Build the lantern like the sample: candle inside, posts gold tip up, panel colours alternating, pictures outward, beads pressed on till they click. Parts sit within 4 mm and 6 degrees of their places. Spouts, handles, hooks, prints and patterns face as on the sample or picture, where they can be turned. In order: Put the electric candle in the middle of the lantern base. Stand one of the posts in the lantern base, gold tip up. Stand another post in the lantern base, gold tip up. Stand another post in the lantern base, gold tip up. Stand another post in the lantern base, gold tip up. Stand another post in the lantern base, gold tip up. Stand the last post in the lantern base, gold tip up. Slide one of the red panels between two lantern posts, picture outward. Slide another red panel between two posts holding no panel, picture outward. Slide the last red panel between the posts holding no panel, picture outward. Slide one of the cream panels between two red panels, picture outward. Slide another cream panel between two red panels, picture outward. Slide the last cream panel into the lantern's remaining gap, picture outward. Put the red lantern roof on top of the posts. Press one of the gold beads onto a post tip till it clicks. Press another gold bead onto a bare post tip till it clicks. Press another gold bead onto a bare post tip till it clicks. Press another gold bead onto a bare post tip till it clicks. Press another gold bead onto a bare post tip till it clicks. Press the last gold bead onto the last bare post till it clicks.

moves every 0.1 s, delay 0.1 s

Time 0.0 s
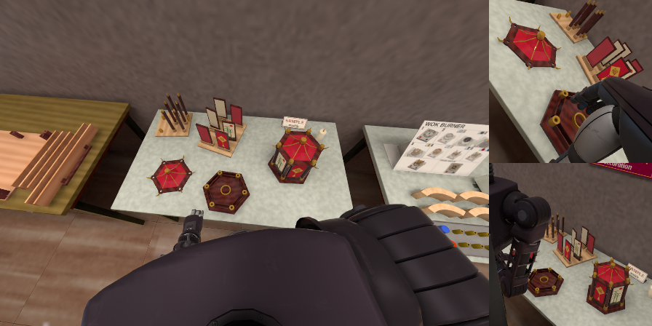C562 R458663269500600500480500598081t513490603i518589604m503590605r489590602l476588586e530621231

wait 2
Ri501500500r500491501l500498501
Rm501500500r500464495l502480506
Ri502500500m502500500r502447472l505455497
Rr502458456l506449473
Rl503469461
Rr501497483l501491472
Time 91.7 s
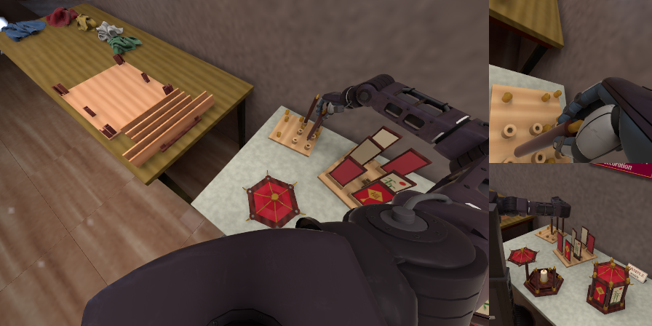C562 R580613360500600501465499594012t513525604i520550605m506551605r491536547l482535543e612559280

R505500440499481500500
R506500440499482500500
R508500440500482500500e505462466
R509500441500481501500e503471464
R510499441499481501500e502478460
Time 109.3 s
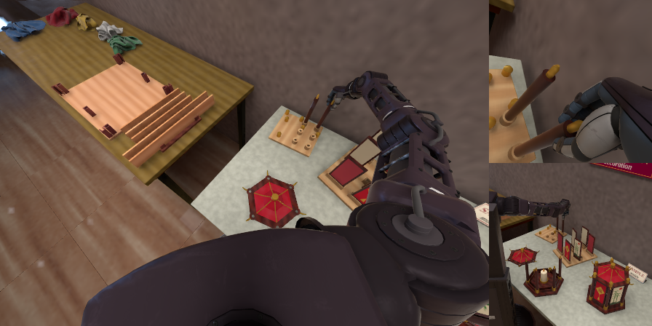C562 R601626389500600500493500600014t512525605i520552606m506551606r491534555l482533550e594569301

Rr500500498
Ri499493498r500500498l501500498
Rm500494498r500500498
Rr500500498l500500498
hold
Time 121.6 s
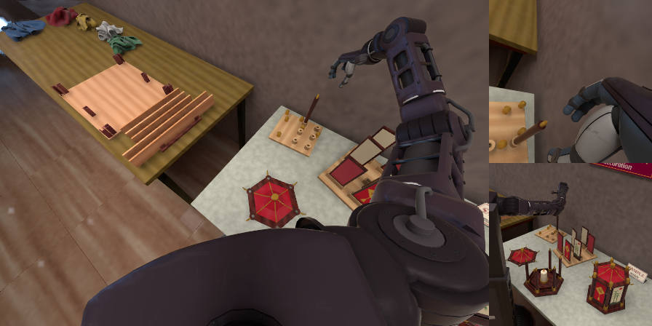C562 R589592387499600499474501597042t513512604i520566606m505566605r492534555l482533550e598564299

R491503527501513499500
R495506517501509499500
R497508509501506499500
R498507503501504499500
R499504500
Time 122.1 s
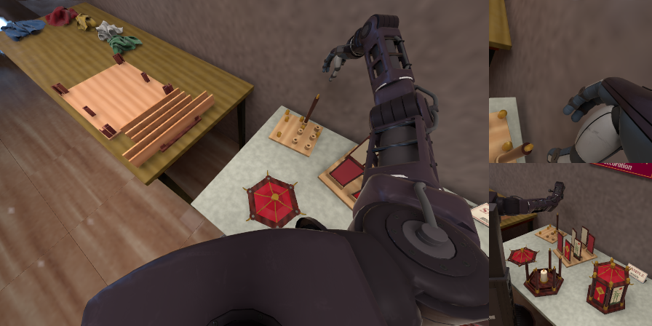C562 R587595398499600499492501600042t513512604i520566606m505566605r492534555l482533550e586562309

R499501499
hold
hold
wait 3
R500498497
hold
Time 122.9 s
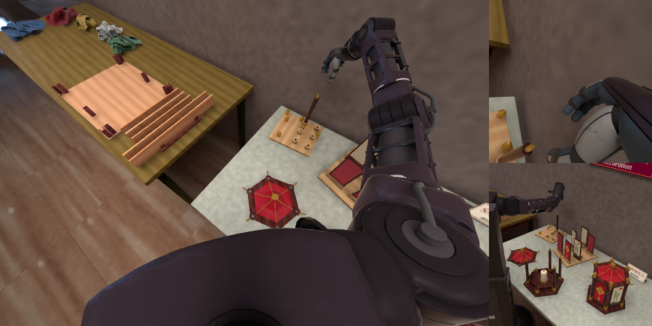C562 R586596398500600500493500600042t513512604i520566606m505566605r492534555l482533550e586563309

hold
hold
R499501499
R499506499e501506500
R499514498e501514500
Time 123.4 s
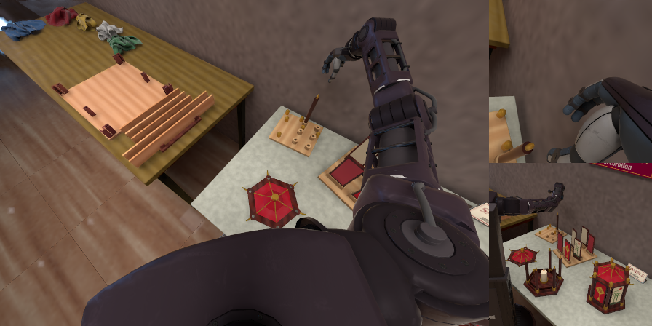C562 R587597397500600500493500600042t513512604i520566606m505566605r492534555l482533550e586563309

R499522498e501521499
R499526499e500523499
R499526499e500525500
R499522499e500524500
R498517498e500522501
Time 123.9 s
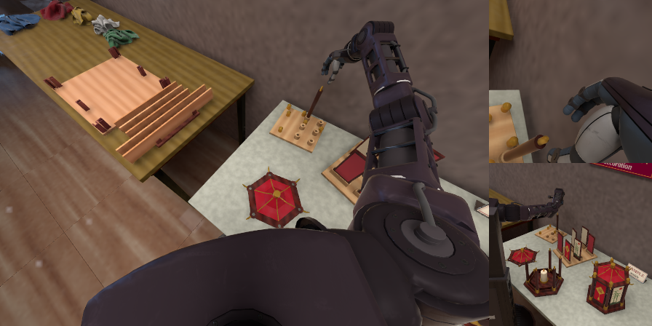C562 R587598397500600500493500600042t513512604i520566606m505566605r492534555l482533550e586562308

R499509498e500514501
hold
hold
hold
hold
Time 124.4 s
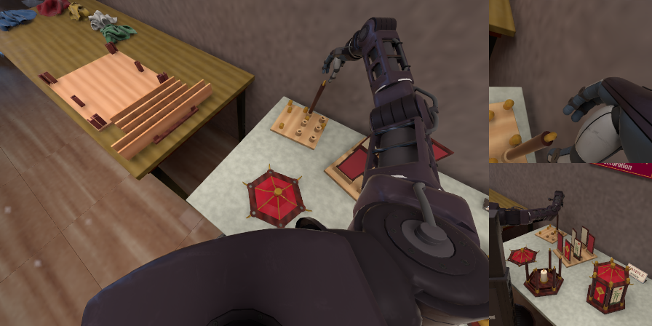C562 R587596397500600500493500600042t513512604i520566606m505566605r492534555l482533550e586563309

R499506499t500503500i500497500m500498500
R498514500t500505500i500495500m500495500
R498522499t500505500i500494500m500495500
R499524499t500505500i500494500m500495500
R500521499t500504500i500494500m500495500
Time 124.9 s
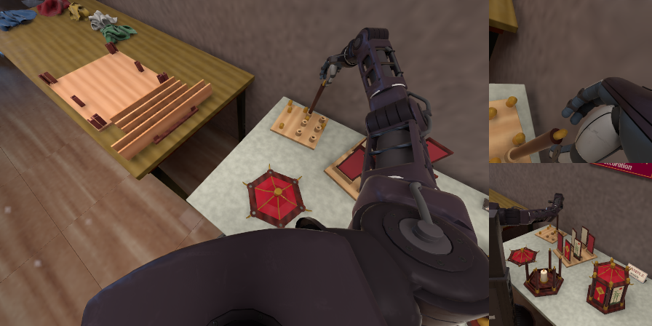C562 R586603397500600500492500600032t513517605i520561606m505561605r492534555l482533550e586565308

R500516499t500504500i500494500m500495500
R499509499t500504500i500494500m500495500
R499505498t500505500i500494500m500495500
Rt500505500i500494500m500495500
Rt500505500i500494500m500495500
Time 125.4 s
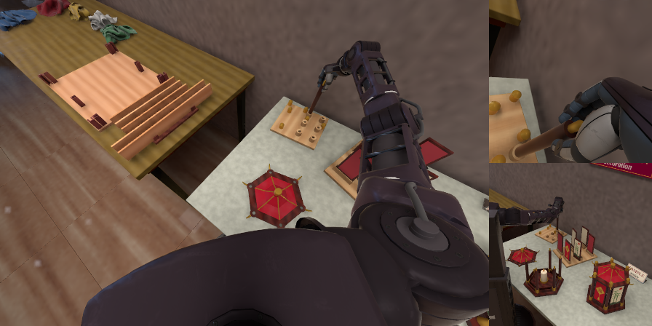C562 R587609397500600500492500600017t513523605i520552606m505554605r492534555l482533550e585568308

R499499499t500501500i500498500m500495500
Rm500495500
Rt500507498i499495498m500499499
Rt501513497i499493498m500498498r500500498l500500498
Rl501500498
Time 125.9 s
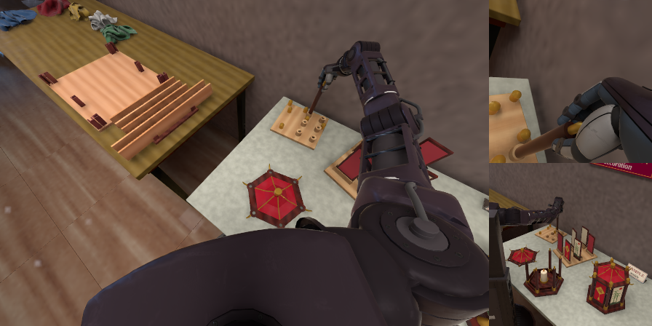C562 R587609398500600500493500600013t513524605i520549606m505550606r492534555l482533550e585568308

Rm500496498r500500497l501500498
Rt501510497l501500498
Rm500495498r500500498l500500498
hold
Rt502511497i498493498r500500498l500500498
Rr499500498
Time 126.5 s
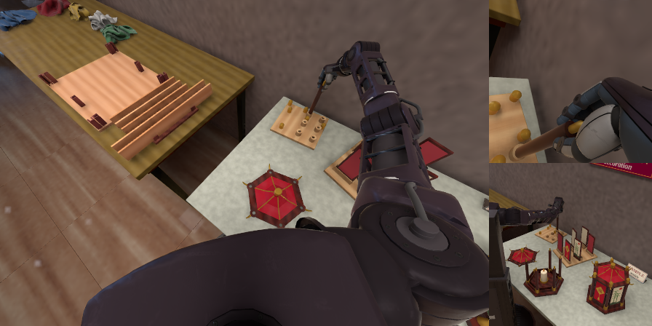C562 R587609398500600500493500600012t512525605i521549606m505551605r492534551l482533547e585568308

R499496499r499500498l500500498
R499490499t502510497r500501498
R499482498l500501499
R499475498l500501499
R499465498i499494498m500496499r500501499
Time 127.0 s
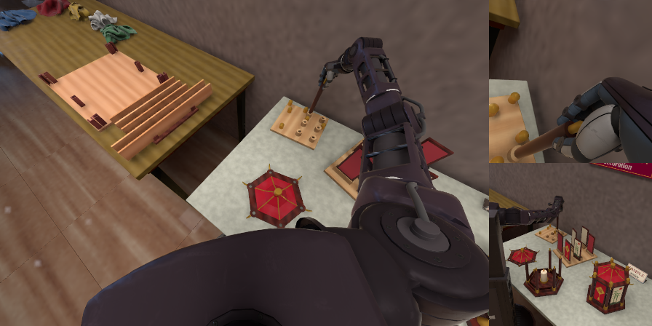C562 R587606397500600500493500600012t513524605i520549606m505550605r492534549l482533544e585567308

R499455499l500501499
R499448499
R499444498
R499445498e498469506
R499448498m499496497r499501499e499465503
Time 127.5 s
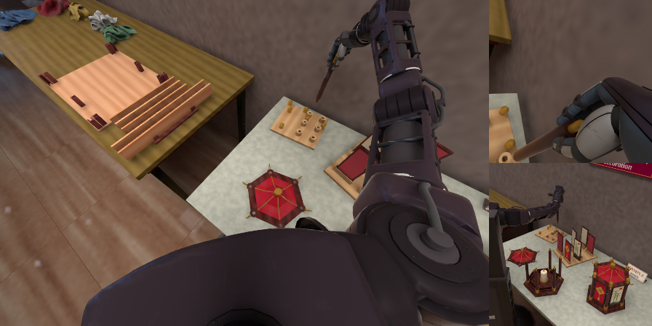C562 R586584397500600500493500600012t513525604i521549606m506550606r492535548l482535543e586557310

R499456498e499466503
R499465498
R499475499e495479502
R499482499e497484500
R500487499
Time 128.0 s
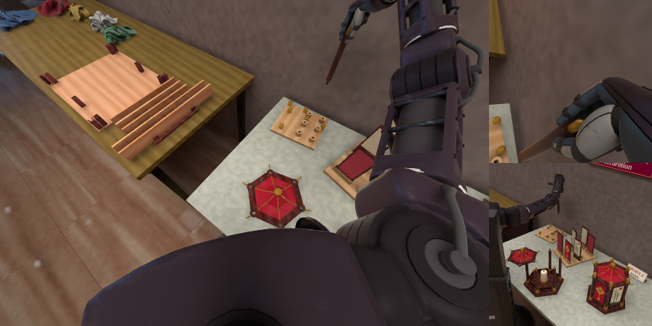C562 R586564397500600500492500600012t513525604i521548606m505550605r491536547l482535543e584543312

R499491498
hold
R499498499
hold
hold
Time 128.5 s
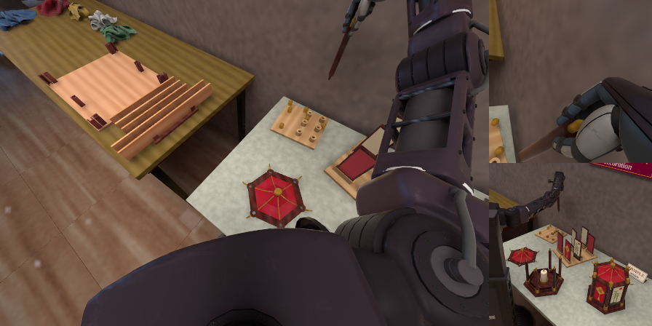C562 R587560397500600500493500600012t513525604i521548606m505550605r491536547l482535543e583539313

hold
B499502497
Ri498493497m500497499 B496510486
B492520471
B488530457
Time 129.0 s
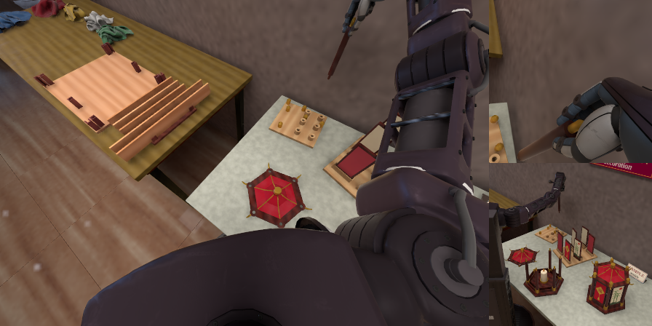C563 R586560397499600499492501600012t513525604i521548606m505550605r491536547l482535543e582539313

B484539446
B482546437
B481550431
B481551428
B482550429
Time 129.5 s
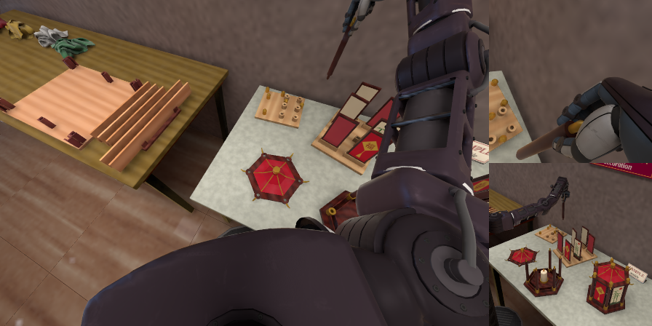C562 R586560398500600500493500600012t513525604i520548606m505550605r491536547l482535543e583539317

B482548432
B484543440
B486535450
B490526463
B493516477
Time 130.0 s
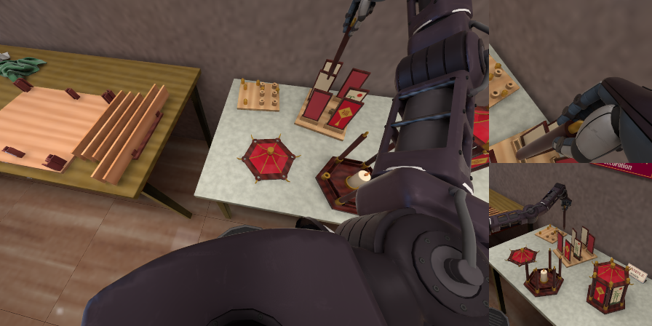C562 R587559398500600500493500600012t513525604i520548606m505550605r491536547l482535543e584539316

B497506491
hold
hold
hold
hold
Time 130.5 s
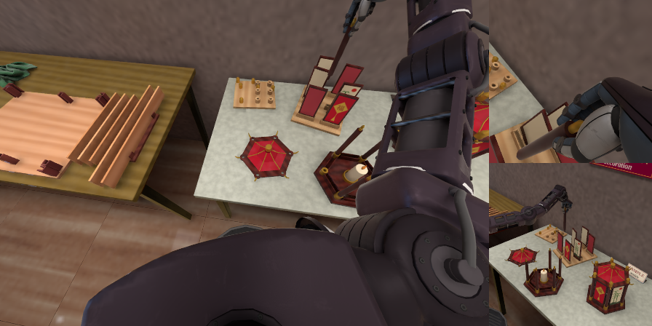C562 R587560397499600500493500600012t513525604i520548606m505550605r491536547l482535543e583539312

hold
hold
hold
B499501500
B490505499
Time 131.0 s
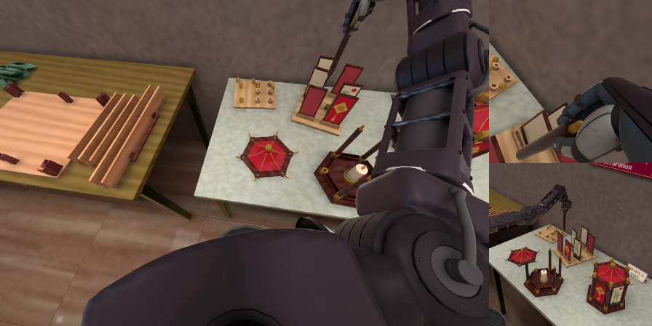C562 R587560398500600500493500600012t513525604i520548606m505550605r491536547l482535543e583539312

B478511498
B470515497
B472514497
B483508498
hold
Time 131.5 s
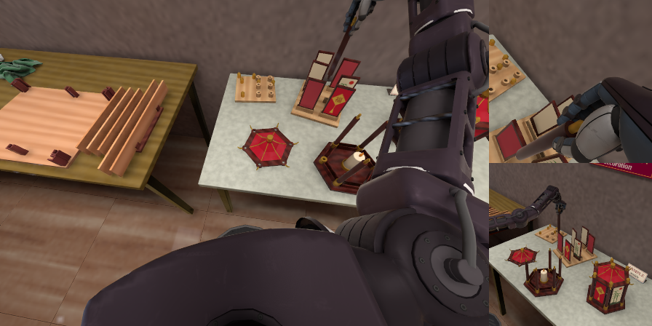C562 R587558398500600500492500600012t513525604i520548606m505550605r491536547l482535543e585539316

hold
hold
hold
hold
hold
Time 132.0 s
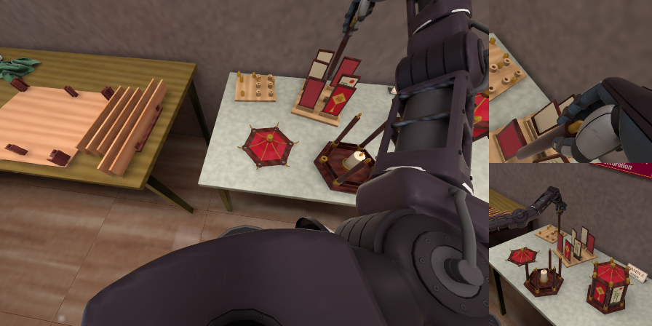C562 R586560397500600500493500600012t513525604i520548606m505550605r491536547l482535543e583539312

hold
R499500500
hold
hold
R499501492500499500500
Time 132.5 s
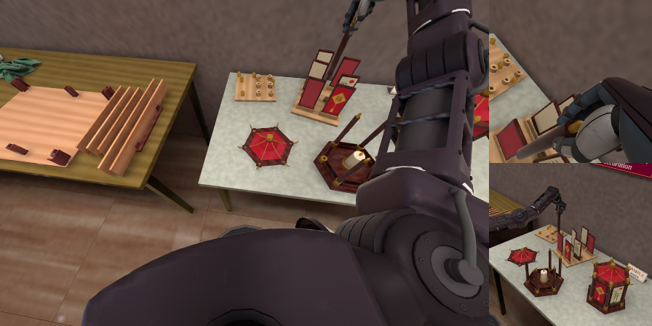C562 R586560398500600500493500600012t513525604i520548606m505550605r491536547l482535543e583539312

R500506485500498500500e522508486
R501512475500497500500e535512475
R501517466500496500500e542510465
R500522457500495500500e544511459
R500526451500494501500e543511454
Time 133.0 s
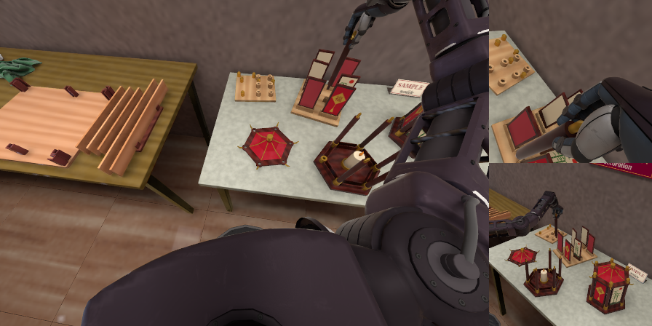C562 R587566387500600500488500599012t513525604i520548606m505550605r491536547l482535543e596543303

R500528447499493501500
R500528447499493501500
R500527448499493501500
R500527448500494500500
R500527448500494500500
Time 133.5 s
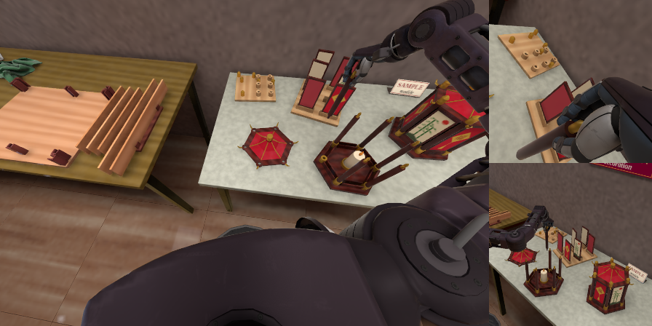C562 R587580362500600500477500597012t513525604i520548606m505550605r491536547l482535543e613547279

R500528449499493501500
R501528453499493501500
R501526459500494500500
R500523467500496500500
R499519476499497500500
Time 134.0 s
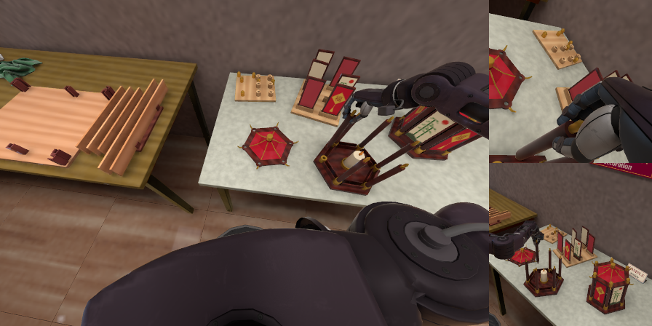C562 R587594338500600501466499594012t513525604i520548606m505550605r491536547l482535543e620541257

R499514485499497500500
R499511492
R499508496
R499504499
hold
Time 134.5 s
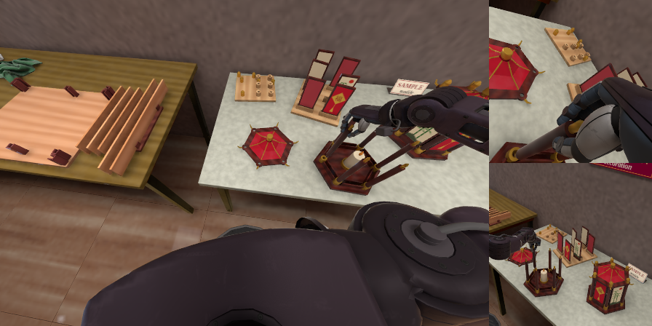C562 R587600332500600500463500593012t513525604i520548606m505550605r491536547l482535543e620539251

R499500500
hold
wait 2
Rt500510497m500497499
R498500501
R498501502
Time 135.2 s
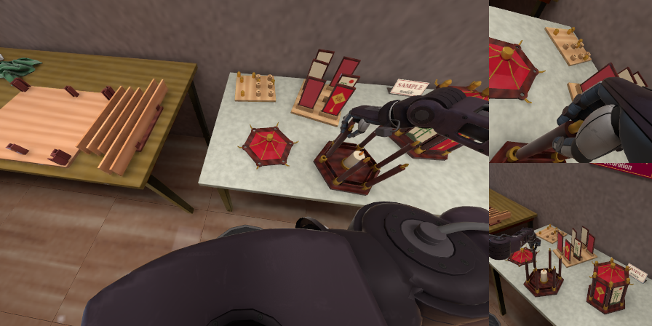C562 R588600332500600500463500593012t513525604i520548606m505551605r491536547l482535543e620539251

hold
hold
hold
Rt503510498
R498500500501500501500
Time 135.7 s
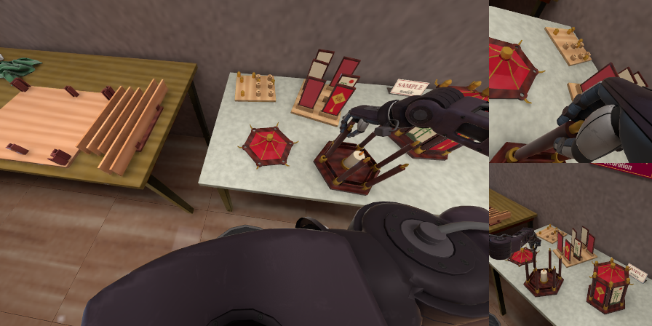C562 R587601333500600500463500593012t512525604i520548606m505551605r491536547l482535543e620540252

R498502501502500502500
R499504501
R499505500
R499506500
R498506499
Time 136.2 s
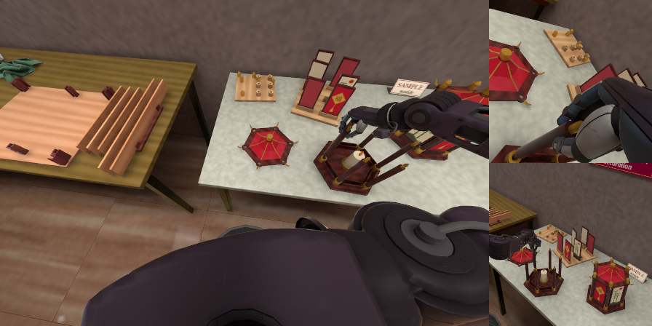C562 R587602333498600502463498593012t513525605i520548606m505551605r491536547l482535543e620540252

R499505500
hold
R499501500
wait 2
Rt502511497i498492497
R499503500t503518494i497489496m500493497r500500501
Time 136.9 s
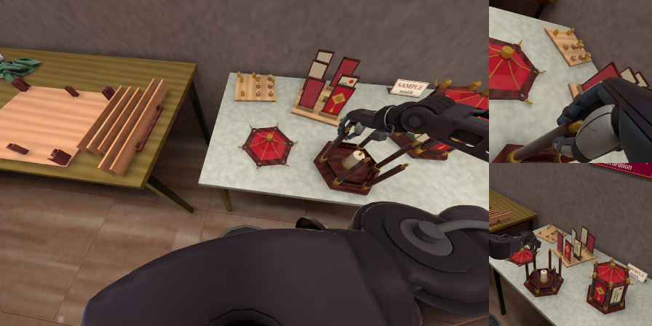C562 R587604333498600502463498593012t513525605i520548606m505551605r491536547l482535543e620540252

R499505500t504525490i497486494m500490495
R499507500m500490496
R499508500t503524491r500500499
R499509500i496486494
R499510500499500500500
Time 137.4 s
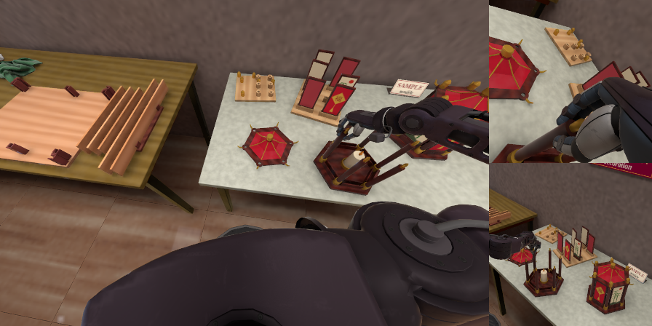C562 R587605333498600502463497593010t513526604i521548605m506550605r491536547l482535543e620540253

R499511499
R499511499
hold
R500504500
R500502500
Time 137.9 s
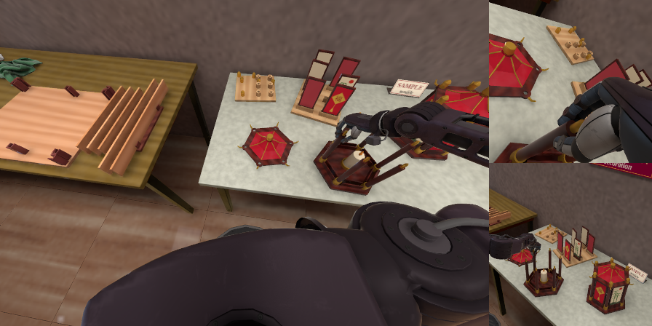C562 R587608333498600502463498593011t513526604i519548606m506550605r491536547l482535543e620541254

hold
R499502500
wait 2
R499501500t502513497i499493498m499495498
R499499500t500501500i500499500m500499500
Rt500498500i500502500m500502500
R499498500t500496500i500504500m501504500
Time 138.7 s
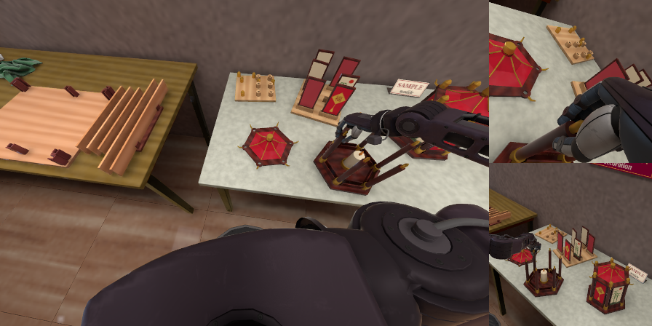C562 R587608333498600501463498593013t513524605i520549606m505551605r491536547l482535543e620540253

R499493500t500491499i500513499m500511499r500500501l500500501
R499488500t500490500i500514499m500512500r500497503l501498502
R498483500t500495500i500509499m500507500r500499505l500498504
R498479500t500499500r500499503l500499503
R499478500i500499500r500500502l500500502
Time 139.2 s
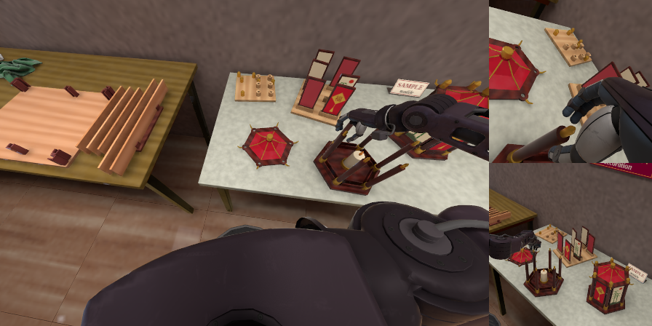C562 R587602333498600501463498593036t512515605i520563605m506563605r491534551l482533546e620540252

R499479500t500501500r500500502l501500501
R499483500l501500501
R499488500r500500502l500500501
R498493500r500500502l500500501
R498496500l500500501
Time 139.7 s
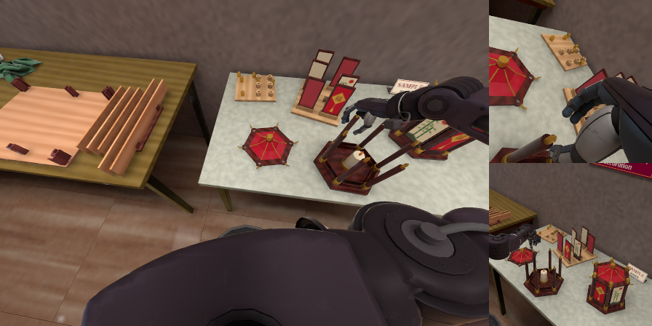C562 R587594333498600501463498593034t513516605i520562605m506563605r492534554l482533548e620538250

Rr500500502l501500501
Rr500500501l500500501
Rl500500501
Rl500500501
hold
B504498500
B515494499
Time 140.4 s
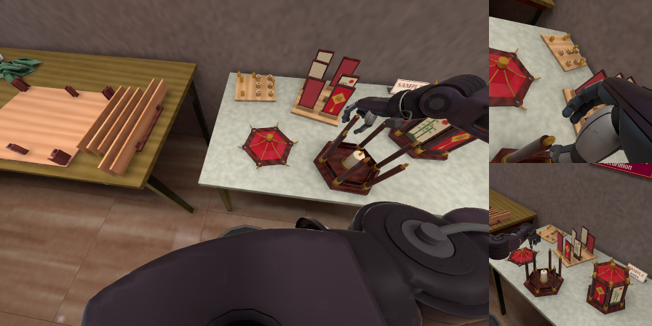C562 R587593333498600501463498593034t513516605i520562605m506563605r492534555l482533550e620538250

B527489498
B532487498
B526490499
R499499499
hold
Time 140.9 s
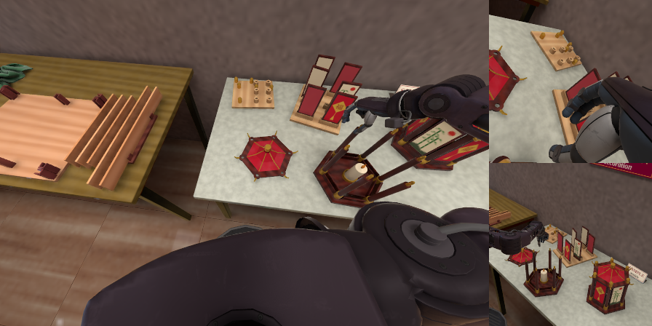C563 R587594332498600500463499593034t513516605i520562605m506563605r492534555l482533550e619538247

hold
hold
hold
hold
hold
